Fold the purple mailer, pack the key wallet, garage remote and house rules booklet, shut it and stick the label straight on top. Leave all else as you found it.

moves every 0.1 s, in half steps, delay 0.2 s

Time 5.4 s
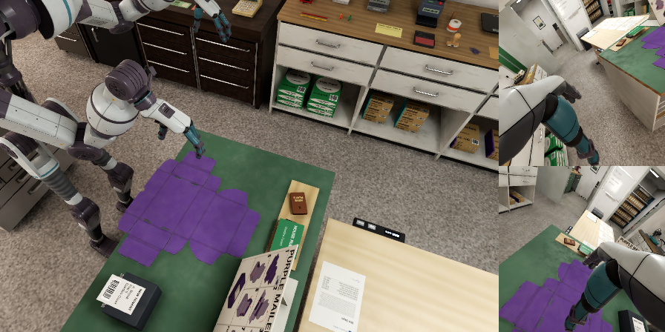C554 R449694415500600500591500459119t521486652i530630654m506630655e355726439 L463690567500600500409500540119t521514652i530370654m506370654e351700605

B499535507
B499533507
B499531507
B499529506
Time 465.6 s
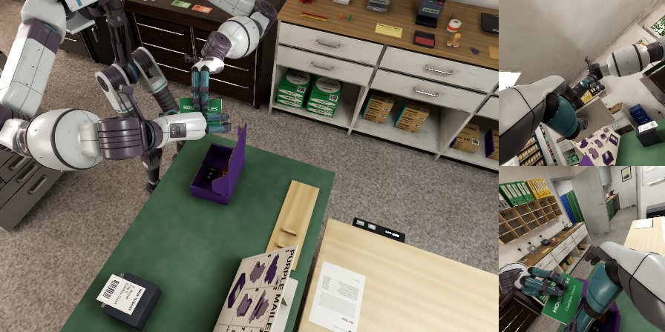C554 R466657404503562579600500496119t521474645i530642646m506642648e337665395 L468667427500556417505583556002t523452650i531429655m506430656e514687589

B507459521
B506459521
B506460521
B506461520
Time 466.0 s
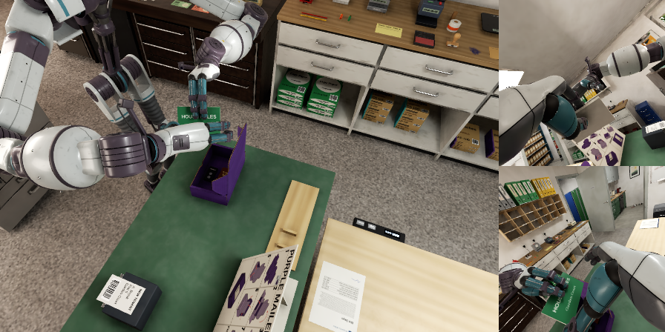C554 R467657395498562578600500503119t521474645i530642646m506642648e339665378 L467667418505556417502583556002t523452650i531429655m506430656e504687582

B506462519
B505463519
B505464519
B505465518
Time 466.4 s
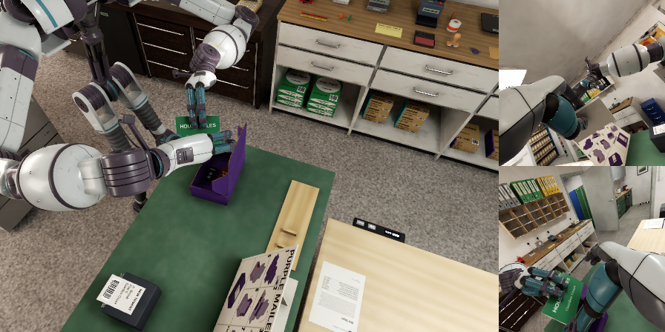C554 R468657387494562578600500508119t521474645i530642646m506642648e342665361 L468667410510556418499583556002t523452650i531429655m506430656e494686575

B505466517
B505468517
B504469516
B504471515
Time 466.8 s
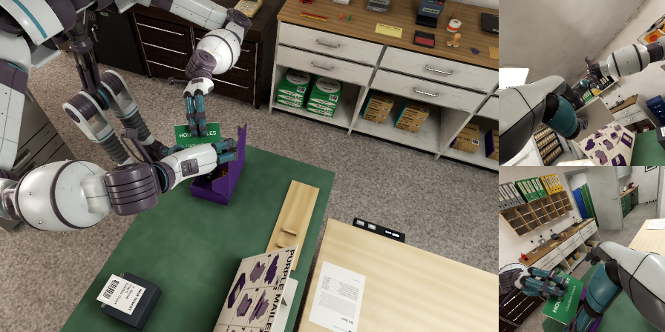C554 R470657378489562578599500514119t521474645i530642646m506642648e345665347 L468667401514556418496583556002t523452650i531429655m506430656e486686568

B504472514
B504474514
B503476513
B503478512
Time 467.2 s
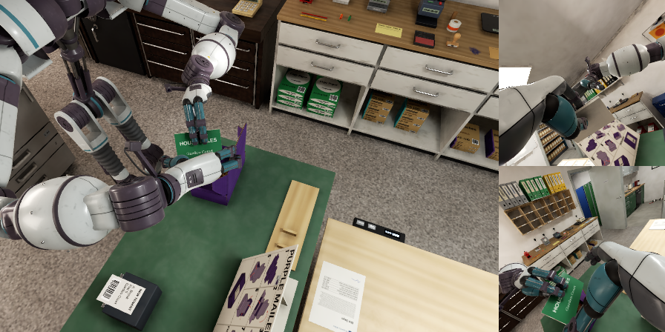C554 R472657372486562577598500518119t521474645i530642646m506642648e349665335 L469667394518556419493583556002t523452650i531429655m506430656e480687562

B503479511
B503481510
B502483509
B502485507
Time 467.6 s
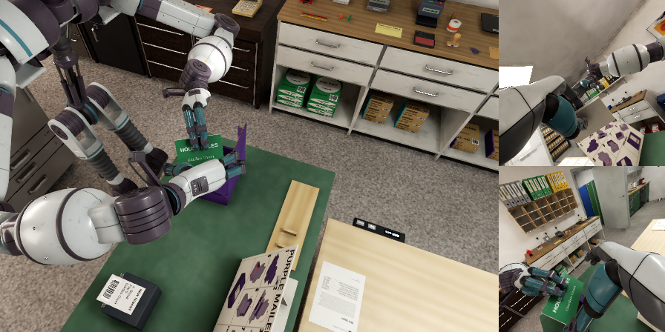C554 R474657367483562577598500522119t521474645i530642646m506642648e352665325 L470667390521556420491583556002t523452650i531429655m506430656e475687558

B502487506
B502489506
B501491505
B501493504
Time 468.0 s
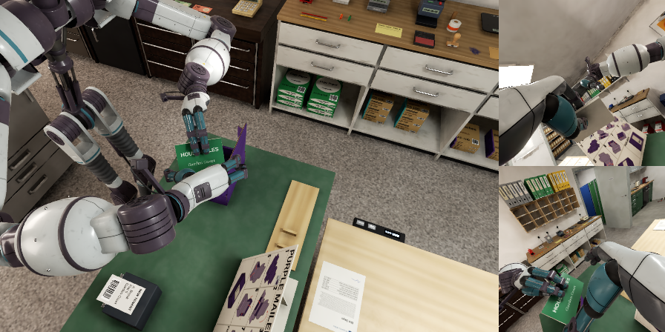C554 R475657364481562576597500524119t521474645i530642646m506642648e354665319 L471667386523556420490583555002t523452650i531429655m506430656e471687554

B500495502
hold
hold
hold
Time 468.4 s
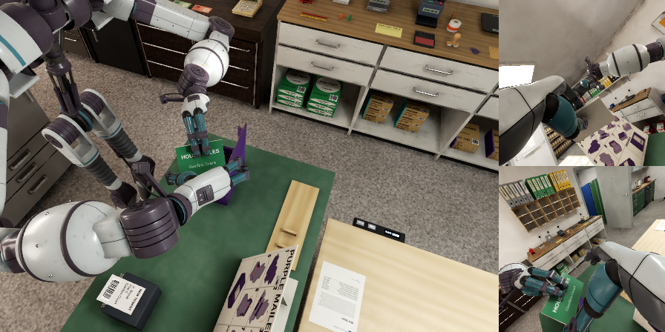C554 R476657362480562576597500525119t521474645i530642646m506642648e355665316 L471667384524556421489583555002t523452650i531429655m506430656e470687553

hold
hold
hold
hold
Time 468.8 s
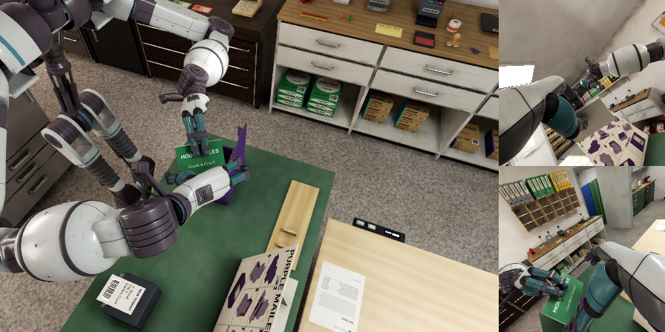C554 R475657362480562576597500525119t521474645i530642646m506642648e355665316 L471667385524556421489583555002t523452650i531429655m506430656e470687553

hold
hold
R493518533493496499500t500501501i500498501m500498501
R484538565487494500500i500499500m500499500
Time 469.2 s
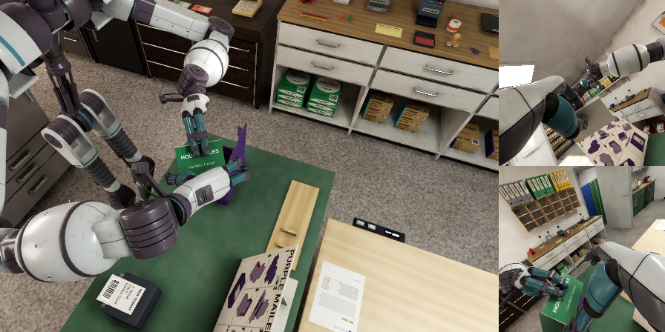C554 R475657362480562576597500525119t521474645i530642646m506642648e355665316 L471667384524556421489583555002t523452650i531429655m506430656e470687553

R479550574t500506502i500496501m500498500
R481546560t500502501i500498501m500498501
R485540545500500500500t500503501m500499501
R490532531t500508502i500496502m500497501
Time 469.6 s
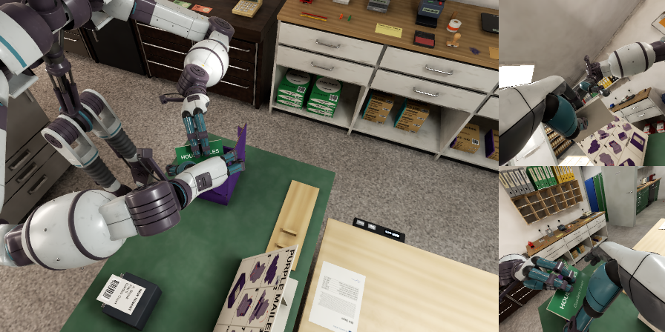C554 R472665373479566572596501527119t521477646i530639647m506640648e353667316 L471667385524556421489583555002t523452650i531429655m506430656e470687553

R496518517t500499500i500502500m500500501
R499508507500500500500t500499499i500501499
Rt500502501i500498501m500499501
Rt500498499i500500501m500501500
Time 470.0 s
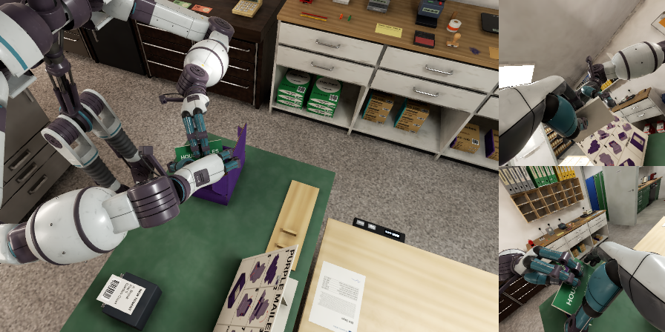C554 R470670379479566572596501527119t521481647i530638648m506639649e350670317 L471667384524556421489583555002t523452650i531429655m506430656e470687553

Rt500498500i500501500m500498501
R500500503t500500501i500499501m500495503
R502500504t500505505i500494504m500491505
R502500504501500498500t500509505i500491505m500489504
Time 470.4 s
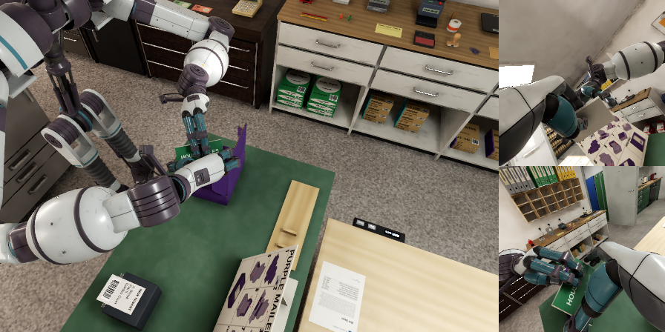C554 R470670379479567572596501528119t521479647i530638649m506638650e350670317 L471667384524556421489583555002t523452650i531429655m506430656e470687553

Rt500511505i500489505m500489502
Rt500512503i500491503m500490501
Rt500502500i500499500m500500501
Rt500508502i500496501m500499500
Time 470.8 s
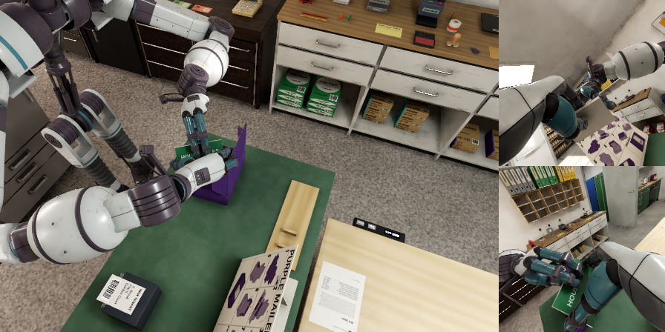C554 R471670380479566572596501527119t521484651i530630654m506627654e350670317 L471667384524556421489583555003t523452650i531429655m506429656e470687553

Rt500515505i500492503m500496501
Rt500520505i500488503m500493500
hold
Rt501520505i500486504m500490501
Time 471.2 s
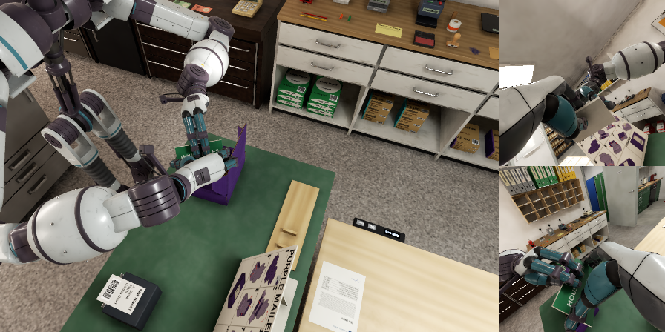C554 R471670380479566572596501528119t521485651i530629654m506628654e350670317 L471667384524556421489583555003t523452650i531429655m506429656e470686553

hold
Rm500491501 Lt498506500i500495500m500495500
Lt498509500
Lt499509500i499495500m501495500
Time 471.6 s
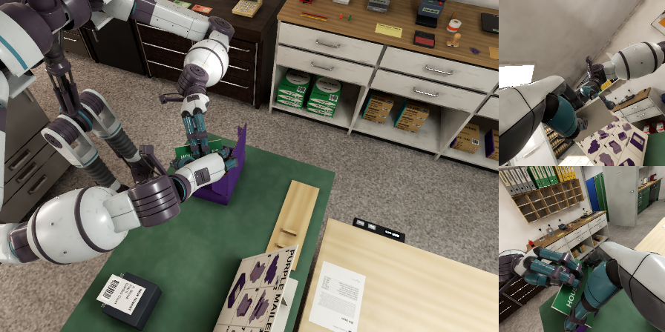C554 R471670379479566572596501527119t521485651i530628654m506626655e350670317 L471667384524556421489583555003t523452650i531429655m506429656e470686553

Ri499489503m500493500 Lt499511501i500495500m501495499
Rt500511502i500493501m500496500 Lt499512501i500495500m500495499
R500500500t500506501i500496500 Lt498511501i500495500m499495499
Rt499487497i500510497m500503499 Lt498507501i499495500m499494500
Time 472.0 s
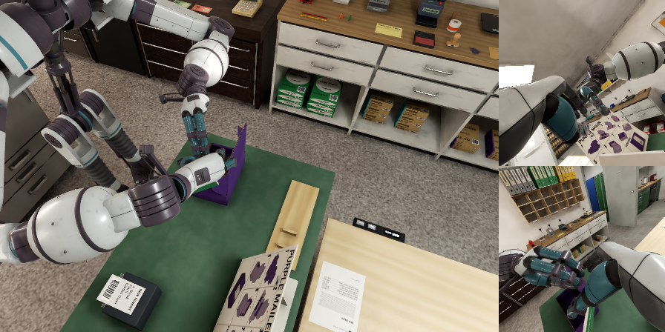C554 R471670380479566572596501528092t522505656i529616657m506619655e350670317 L471667384524556421489583555020t522463651i531423655m507423655e470686553

Rt499487496i500509497 Lt498503501i499496500
Rt500489498i500508499m500502500
Rt500504501i500496501m500497500 Lt499501501
Rt500499499i500499499m500501500
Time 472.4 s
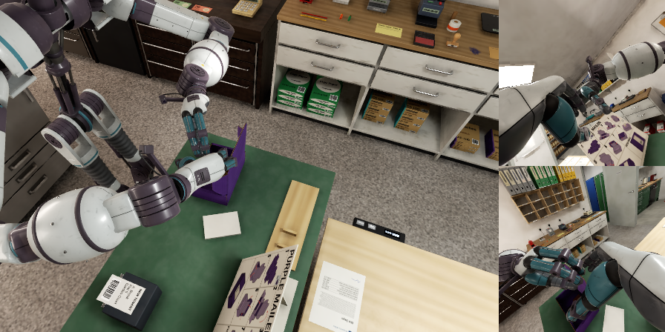C554 R471670380479566572596501528103t521497654i530621655m506621654e350670317 L471667384524556421489583555036t519473652i530417655m506417655e470687553

Rt500502500i500499500m500499500
Rt500506500i500499499m500498500
R501500498t500510501i500496501m500496500 L499496504
R505500488t500502500i500501499m500503499 L495474522
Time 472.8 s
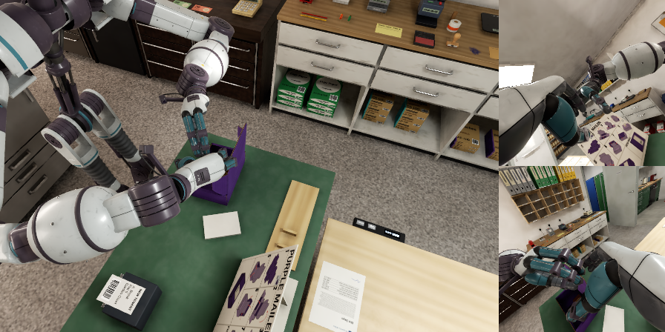C554 R471670380479566572596501528102t521498654i530620656m506620655e350670317 L471667384524556421489583555037t519474653i530416655m506416655e470687553

R505502478t500483495i500515495m500516496 L492452538503498500500
R505510478496502499500t500473492i500523491m500523494 L501450530514492502500
R506522487490502499500i500519492 L515464510526488504500
R506534490486500498500t500486494m500510497 L528478501535490506500
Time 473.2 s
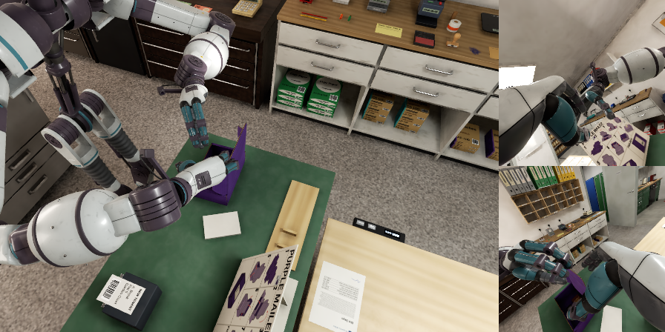C554 R472670377479566572596501527110t522495653i530626654m506627652e351670317 L470661389525557422488582556037t519474653i530416655m506416655e471683556

R508546491483500496500e495496496 L535490506539494507500e545356496
R507556495480502493500 L536500525539498510500e532356514
R507560501477502493500 L534508547539502512500
R506570505474502494500t500499500 L529518571537504515500
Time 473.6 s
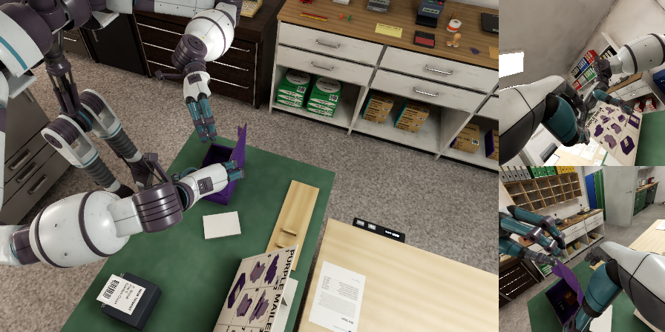C554 R473679374481574565596501527119t522477646i530640647m506641648e350670317 L476658391527575439481566573037t519474653i530416655m506416655e480659555

R506574505471502494500 L525524584534506516500
R506576505471502494500 L520532593531508516500
R506574502472502492500 L516536595527508515500
R506570502475502492500 L512540597524508515500
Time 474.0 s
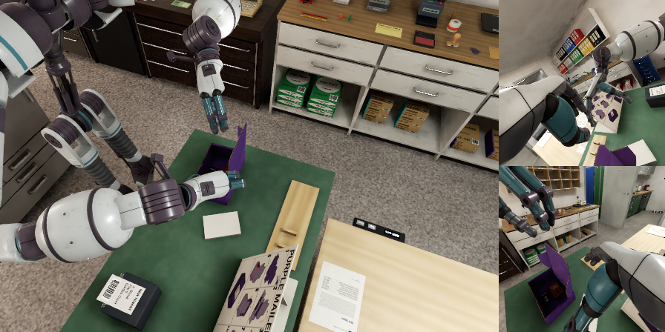C554 R475694374485585550597502525119t522476646i530640647m506641648e349671317 L481663407517590459478544587037t519474653i530416655m506416655e481637564

R506566502477502493500 L511542598520510514500e466476574
R506562502478502495500 L508542599515510513500e462486575
R506560502480502496500 L507546600514510512500
R506560502480502496500 L504548600512510513500
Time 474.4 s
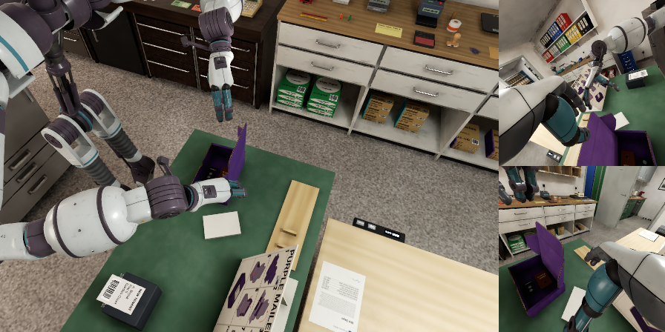C554 R476709374490593535597501523119t522476646i530640647m506641648e348673318 L483671428506596472481529594037t519474653i530416655m506416655e475629580

R507556501481502494500 L505546599511510512500
R504556501481502494500e499508504 L502546599509508511500
R503556500481502494500 L500548599508508509500
R503554500483502496500 L497548600505508510500
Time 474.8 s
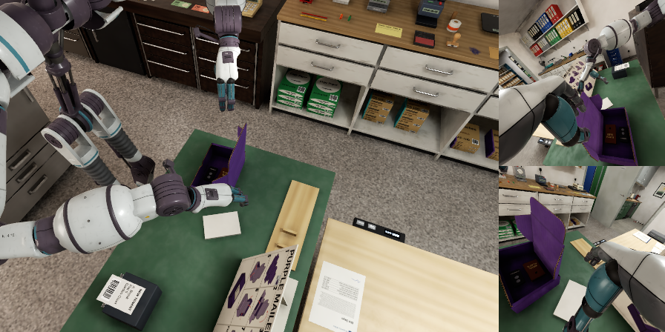C554 R478721374494597522598501521119t522476646i530640647m506641648e348676319 L484681449497598479485520597037t519474653i530416655m506416655e466631596

R504556501484502497500 L494550600505508510500e443512564
R507552501483502496500 L494550600506506508500
R506550500484502494500 L492548599505506507500
R504548498485502496500 L491544594503506505500
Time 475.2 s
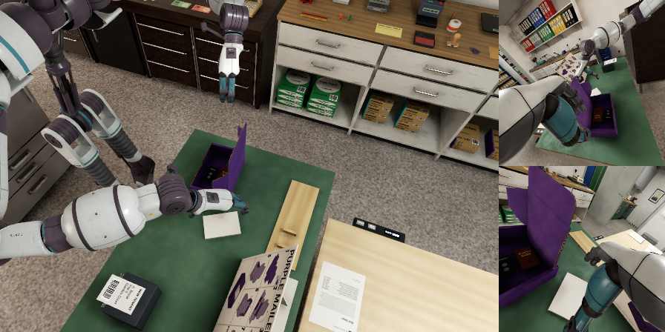C554 R479732373497599511598501520119t522476646i530640647m506641648e348679321 L483690470490598483489516598037t519474653i530416655m506416655e454634610

R503546500487502497500 L489540585503504505500
R503526500491500498500 L493524552
R502510501 L497510519
hold
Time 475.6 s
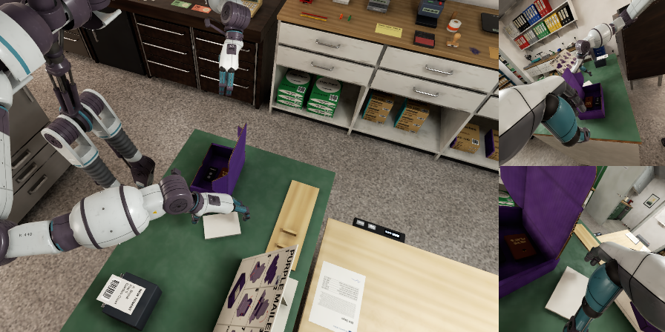C554 R480742373500600501598500518119t522476646i530640647m506641648e349684323 L480699489487598485491514599037t519474653i530416655m506416655e441635622

hold
hold
hold
hold
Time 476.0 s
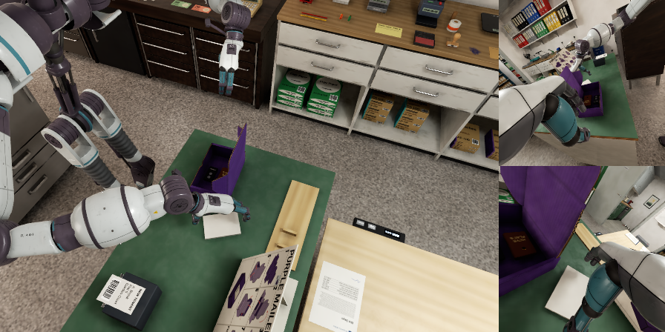C554 R481742373500600500598500518119t522476646i530640647m506641648e349684323 L481699489486598485492513599037t519474653i530416655m506416655e439636623

R499500502
L500502500
hold
hold
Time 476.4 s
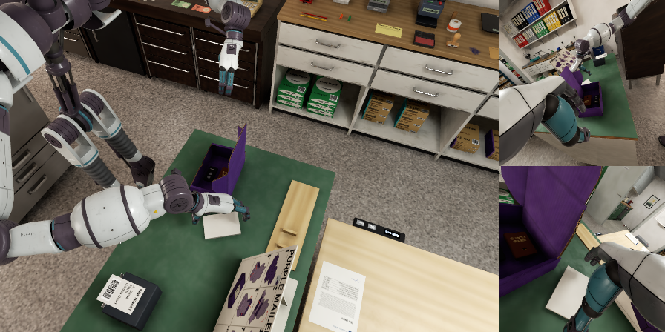C554 R480742373500600500598500519119t522476646i530640647m506641648e349684323 L480699489486598486492513599037t519474653i530416655m506416655e439636623

hold
R504528495
R506552492498502499500
R504554495
R503534497
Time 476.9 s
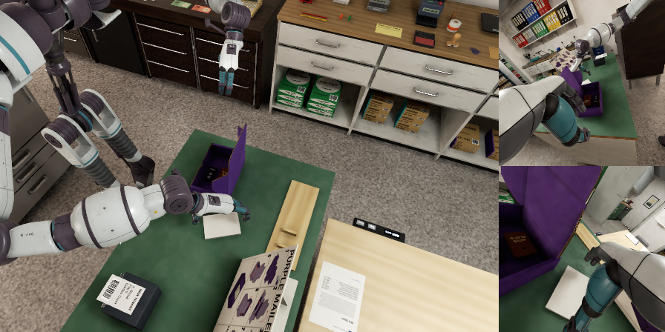C554 R481744372500600500598500518119t522476646i530640647m506641648e349685324 L480699489486598486492513599037t519474653i530416655m506416655e439635623

R500518500
R499512502
R500504500
hold
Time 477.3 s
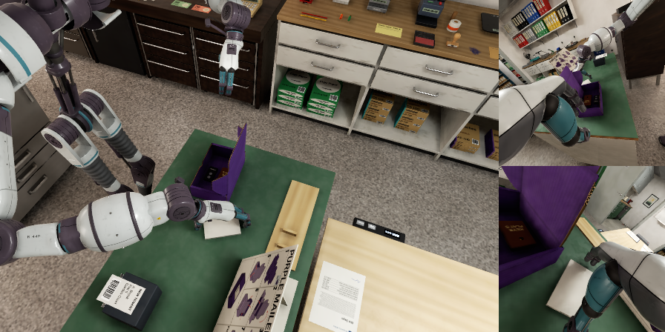C554 R481752372500600500598500518119t522476646i530640647m506641648e349688325 L481699489486598486492513599037t519474653i530416655m506416655e439636623

hold
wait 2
Rt500504502i500497502m500496502
Rt500507504i500494504m500493504
Rt500510506i500491506m500490506
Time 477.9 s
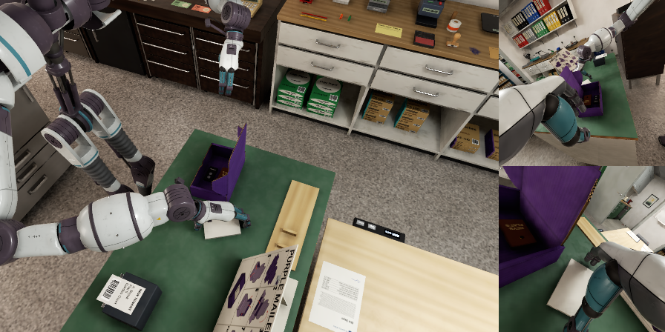C554 R481753372500600500598500518119t522476646i530640647m506641648e349689326 L480699489486598486492513599037t519474653i530416655m506416655e439636623

Rt500510505i500489505m500489504
Rt500510504i500488504m500488502
Rt500505502i500492503m500496501
Ri501502500m500496501
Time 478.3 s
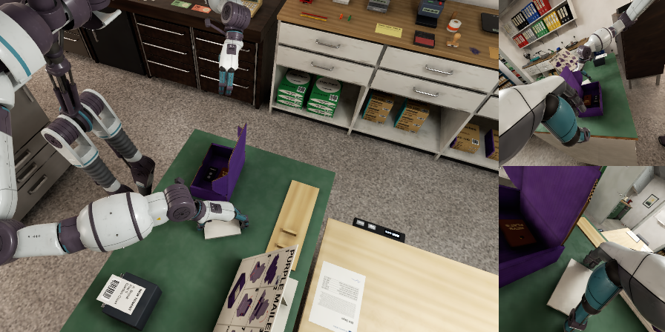C554 R481753372500600500598500518119t522484651i530633652m506631654e349689326 L480699489486598486492513599037t519474653i530416655m506416655e439636623

Rt500499500m500499500
Rt500505501i500499500m500495500
Rt500506502i500496501m500495500
Ri500495501
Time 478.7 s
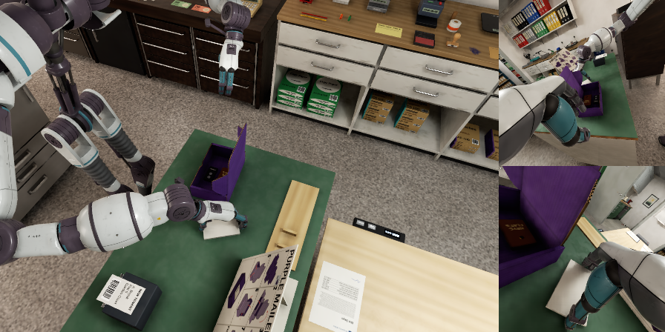C554 R481753372500600500598500518116t521489653i530625655m506625655e349688326 L480699489486598486492513599037t519474653i530416655m506416655e439636623

Rt500506502m500496500
hold
Ri500498500m500497500
Rt500504501
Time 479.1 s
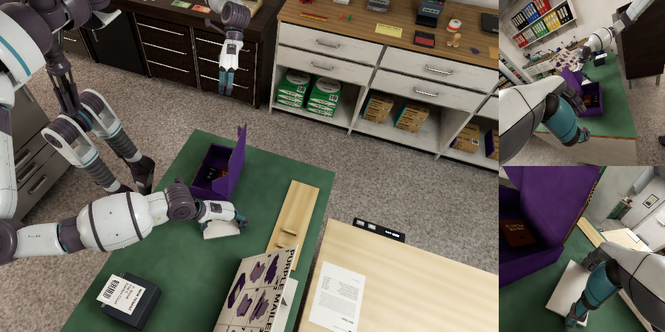C554 R481752372500600500598500518111t521491653i530623655m506622655e349688326 L480699489486598486492513599037t519474653i530416655m506416655e439636623

R496504499500498500500i500498500
R486504498500494500500t500504501i500498500m500497500
R473504495500488500500t500504501m500499500
R458506493502482501500t500504501i500497501
R451506493502478501500t500504501i500496501m500496501e466468479
R450506494502478501500 L500498500
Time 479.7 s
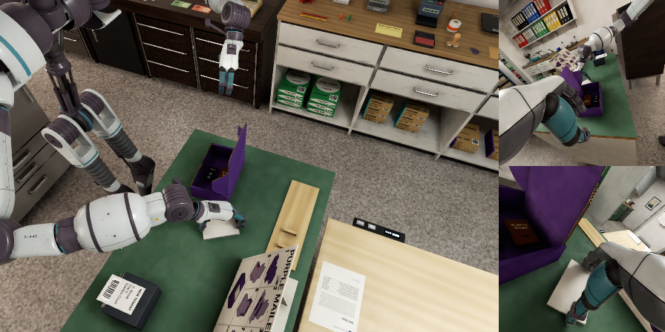C554 R479752372501600499598500522105t522495654i530621655m506621654e347687324 L480700490486598486492513599037t519474653i530416655m506416655e439636623

R450506494502478501500
R449506496502478501500
R449506499500478503500
R449506499500478503500
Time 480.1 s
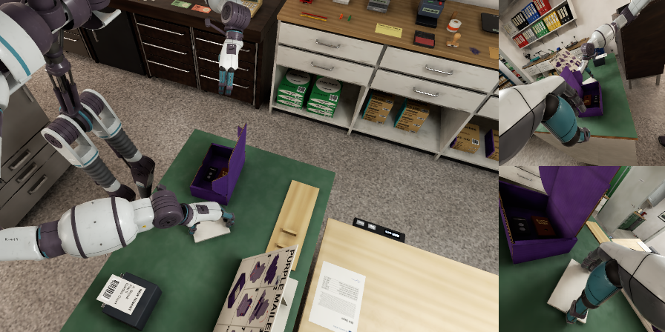C554 R471752371501600499594499535103t522497655i530619656m505622655e340681320 L480699490486598486492513599037t519474653i530416655m506416655e439635623

R449506499502476501500
R449506501502476501500m501495500
R451506503500478503500
R449506504500478503500
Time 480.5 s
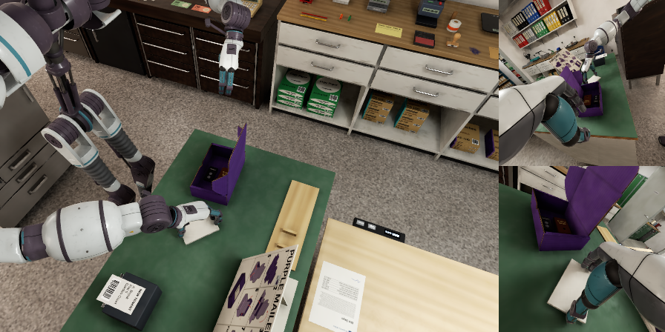C554 R460752370501600499586499551103t522497655i530618656m505621655e333676318 L480699490486598486492513599037t519474653i530416655m506416655e439636623

R448506506502478501500
R449506507502478501500
R451506508500478503500
R451506511500476503500
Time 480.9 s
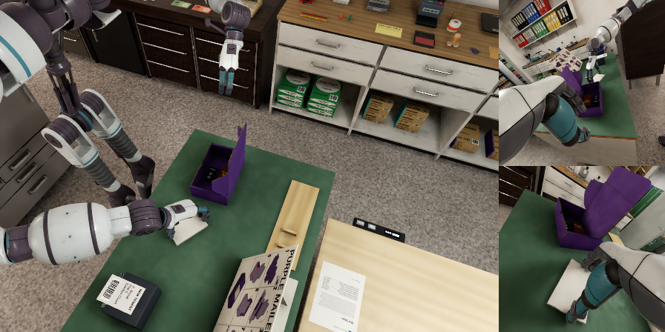C554 R450752371501600499577499564103t521496655i530618656m505621655e327671316 L480699490486598486492513599037t519474653i530416655m506416655e439635623

R450506513500476503500
R451506514502478501500
R453506515502478501500
R452506517500478503500
